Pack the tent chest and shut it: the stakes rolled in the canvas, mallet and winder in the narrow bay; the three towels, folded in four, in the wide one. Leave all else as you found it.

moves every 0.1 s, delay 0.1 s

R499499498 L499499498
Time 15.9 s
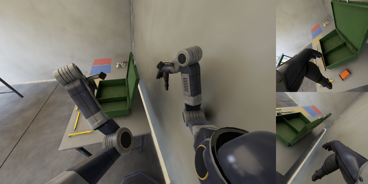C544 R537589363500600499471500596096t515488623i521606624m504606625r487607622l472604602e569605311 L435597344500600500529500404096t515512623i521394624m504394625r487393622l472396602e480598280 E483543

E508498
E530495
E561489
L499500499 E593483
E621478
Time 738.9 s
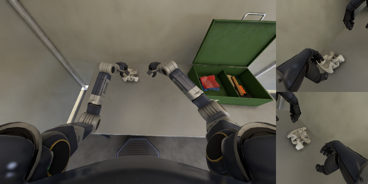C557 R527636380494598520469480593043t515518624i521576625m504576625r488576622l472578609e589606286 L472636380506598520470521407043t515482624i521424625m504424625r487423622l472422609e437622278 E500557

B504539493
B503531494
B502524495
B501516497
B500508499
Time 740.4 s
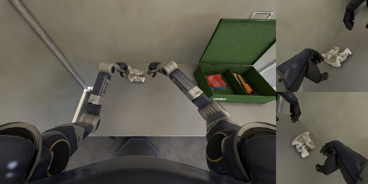C557 R526636380494598520469479593043t515518624i521576625m504576625r488576622l472578609e588606287 L471636380506598520470521407043t515482624i521424625m504424625r487423622l472422609e436622278 E500557

Re500502503 Le500502503
Re501504504 Le499506505
R500498499e501506505 Le499508506
Re501507505 Le499508507
Re501508506 L500498499e499510508
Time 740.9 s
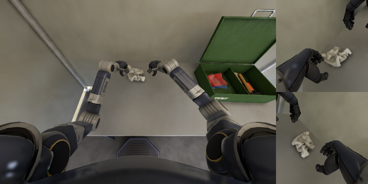C557 R526631380494598520469479593043t515518624i521576625m504576625r488576622l472578609e588604288 L471631380506598520470521407043t515482624i521424625m504424625r487423622l472422609e436621280 E500557

Re502509507 Le499511509
Re502510507 Le499512510
Re501510508 Le499512511
Re501510508 Le499512511
Re501510508 Le499512511
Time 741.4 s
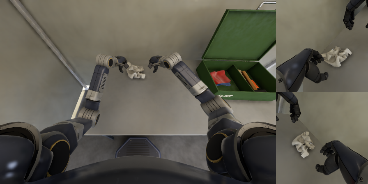C557 R526621380494598520469479593043t515518624i521576625m504576625r488576622l472578609e590600291 L471621380506598520470521407043t515482624i521424625m504423625r487423622l472422609e435618285 E500557

Re501510508 Le500512511
Re501510508 Le500511512
Re501509508 Le499511512
Re500509508 Le499511512
Re500509507 Le500509511
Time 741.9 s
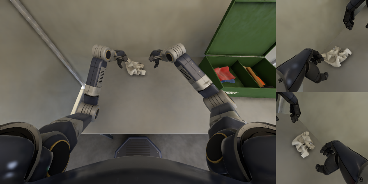C557 R527609380494598520469479593043t515518624i521576625m504576625r488576622l472578609e591594295 L471609380506598520470521407043t515482624i521424625m504423625r487423622l472422609e435613291 E500557

Re500507506 Le500508509
R499500499e499506505 Le500506507
Re499505504 L499500499e500505506
Re500504503 Le500504505
hold
